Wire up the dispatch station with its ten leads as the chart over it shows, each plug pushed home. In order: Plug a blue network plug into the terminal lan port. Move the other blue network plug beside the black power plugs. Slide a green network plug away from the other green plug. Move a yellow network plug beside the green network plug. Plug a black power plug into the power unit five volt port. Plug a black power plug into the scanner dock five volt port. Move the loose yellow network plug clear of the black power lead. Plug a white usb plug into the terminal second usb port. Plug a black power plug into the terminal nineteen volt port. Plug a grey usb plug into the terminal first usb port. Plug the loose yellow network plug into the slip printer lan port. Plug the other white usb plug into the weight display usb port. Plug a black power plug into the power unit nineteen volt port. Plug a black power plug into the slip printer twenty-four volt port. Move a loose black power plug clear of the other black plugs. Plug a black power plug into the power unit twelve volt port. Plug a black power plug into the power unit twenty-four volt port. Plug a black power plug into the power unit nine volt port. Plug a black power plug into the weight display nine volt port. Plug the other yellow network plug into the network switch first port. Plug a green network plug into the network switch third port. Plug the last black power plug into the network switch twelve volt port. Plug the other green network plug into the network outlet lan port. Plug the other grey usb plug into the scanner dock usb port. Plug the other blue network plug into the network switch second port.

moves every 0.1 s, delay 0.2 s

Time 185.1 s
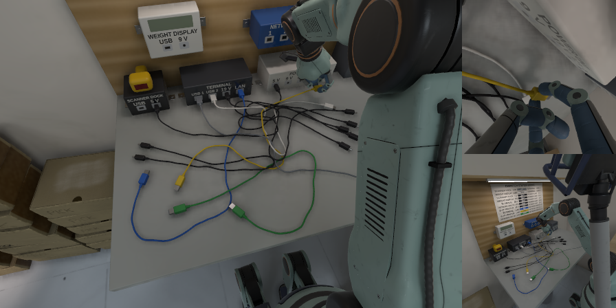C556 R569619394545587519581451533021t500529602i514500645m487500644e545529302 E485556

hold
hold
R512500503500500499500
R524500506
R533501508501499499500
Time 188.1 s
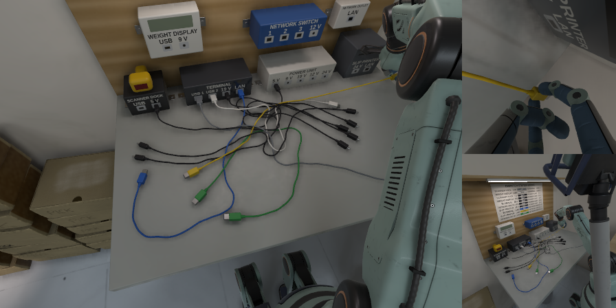C556 R636619408552582524575443533021t500529602i514500645m488499644e571545314 E485556

hold
hold
hold
hold
hold
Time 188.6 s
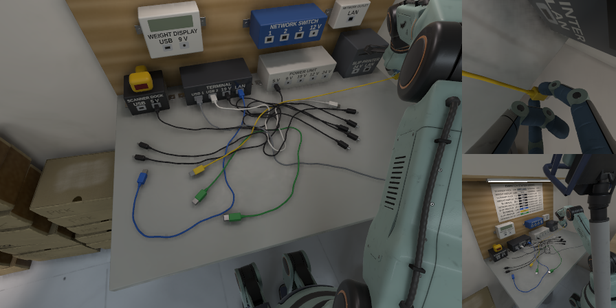C556 R638619408552582524575443533021t500528603i514500645m488499644e573547315 E485556

hold
hold
hold
hold
R499499500498495501500
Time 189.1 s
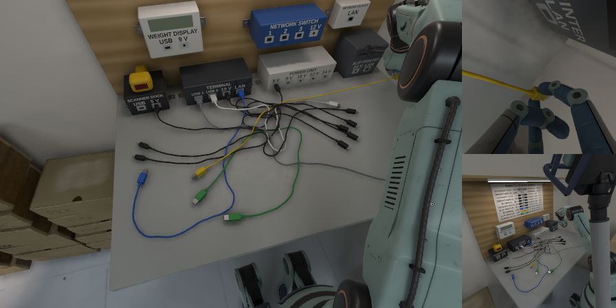C556 R638619408552582524575443533021t500529602i514500645m488499644e573547315 E485556

R499498501496489503500
R498497502495483505500
R498497503495479505500
R498496503495476505500
R498496504496474505500
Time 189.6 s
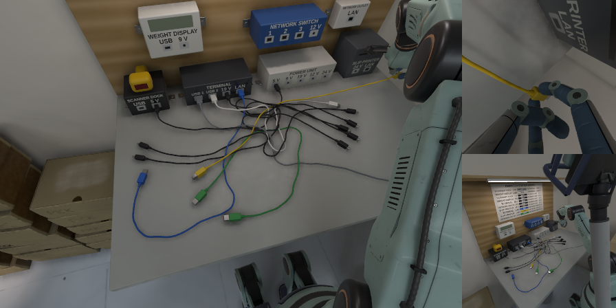C556 R637618409543586528570448550021t500528603i514500645m488499644e575546314 E485556

R498496504497473505500
R497497503498473504500
R497497503500473504500
R497498504501472503500
R497499504502472503500
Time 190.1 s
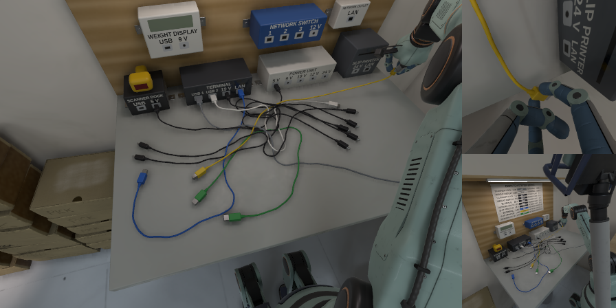C556 R635616411521590538541457581021t500529602i514500645m488499644e580546312 E485556

R497499504504472502500
R497499504506472501500
R498499503507473501500
R497500503507475501500
R497500504507478500500
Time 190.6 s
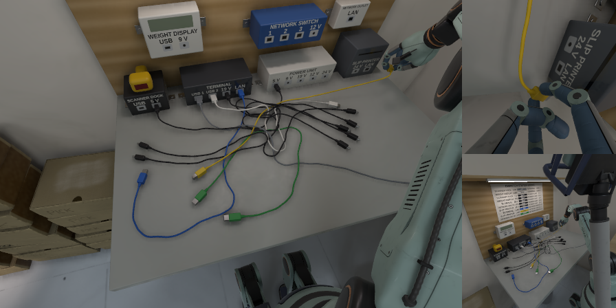C556 R633615413496588548497452588021t500528603i514501646m487498644e587549311 E485556

R498501503506483500500
R499501502505488500500
R500500501503494500500
hold
hold
